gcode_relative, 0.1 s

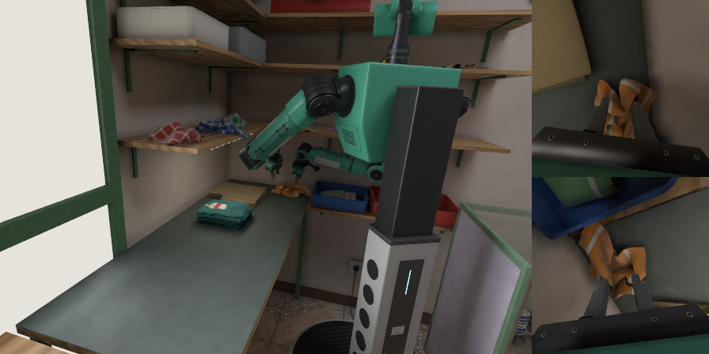R 652 97 922, 51 -9 -86, -66 60 -46, 35. L 753 206 917, 43 -24 -87, 55 -70 46, 34. Base. Camera -863 639 1387, 93 -22 -28, -21 -98 5

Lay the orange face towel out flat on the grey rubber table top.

M100 (base) 2.7 -0.3 0.2
